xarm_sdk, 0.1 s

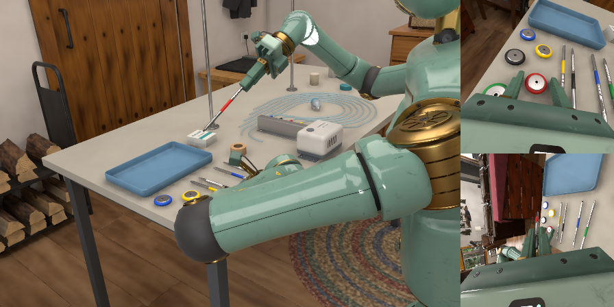R 577 -145 246, 39 72 -57, 17 -67 -73, 7. L 556 50 17, 83 -9 -55, -9 -100 2, 52. Camera 108 762 536, 45 -78 -42, -88 -48 -5
right.set_servo_cartesian([577.1, -145.0, 246.2, -128.3, -22.3, -11.4])
right.set_gripper_position(53)
left.set_servo_cartesian([556.4, 50.1, 17.0, 178.1, -56.5, -3.8])
left.set_gripper_position(402)

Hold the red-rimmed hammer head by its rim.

right.set_servo_cartesian([577.0, -145.0, 246.2, -128.3, -22.4, -11.4])
right.set_gripper_position(1)
left.set_servo_cartesian([556.2, 50.1, 17.0, 178.0, -56.9, -3.7])
left.set_gripper_position(93)
